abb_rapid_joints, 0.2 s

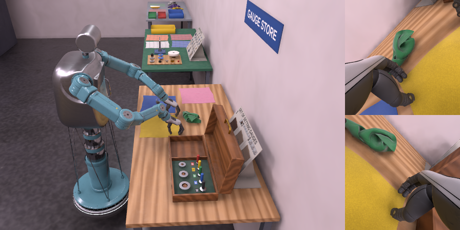R joints 60 24 -76 76 27 -60 62, 585 -130 19, 0 0 -100, 100 -1 0, 40, tips 15 20 124, 24 74 125, 6 75 125. L joints 62 21 -81 74 28 -60 65, 581 99 18, 0 0 -100, -100 1 0, 40, tips 15 -19 124, 24 -75 126, 7 -74 126. Torso joints 379. Base. Camera 470 -1682 1143, 5 84 -53, 100 -6 0
T_ROB_R: MoveAbsJ [59.6,24.1,-76.0,76.0,27.0,-60.2,62.2], vmax, fine, tool0;
T_ROB_R: g_MoveTo 39.8;
T_ROB_R: Set_thumb [15.3,19.8,124.0];
T_ROB_R: Set_index [23.8,74.3,125.3];
T_ROB_R: Set_middle [6.3,74.8,124.9];
T_ROB_L: MoveAbsJ [62.5,20.5,-81.1,74.4,28.3,-60.3,65.4], vmax, fine, tool0;
T_ROB_L: g_MoveTo 40.1;
T_ROB_L: Set_thumb [15.4,-19.2,124.2];
T_ROB_L: Set_index [23.6,-74.6,125.6];
T_ROB_L: Set_middle [6.7,-74.1,125.6];
Set_torso [378.7];
Set_base [0.0,0.0,0.0];

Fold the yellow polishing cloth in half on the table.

T_ROB_R: MoveAbsJ [59.4,24.0,-76.0,75.8,26.9,-59.9,62.2], vmax, fine, tool0;
T_ROB_R: g_MoveTo 39.9;
T_ROB_R: Set_thumb [15.4,19.6,124.0];
T_ROB_R: Set_index [23.6,74.5,125.0];
T_ROB_R: Set_middle [6.2,74.9,124.8];
T_ROB_L: MoveAbsJ [62.4,20.5,-81.1,74.3,28.2,-60.2,65.5], vmax, fine, tool0;
T_ROB_L: g_MoveTo 40.0;
T_ROB_L: Set_thumb [15.3,-19.3,125.0];
T_ROB_L: Set_index [23.5,-75.0,125.9];
T_ROB_L: Set_middle [6.7,-74.0,125.6];
Set_base [-0.1,0.0,0.0];
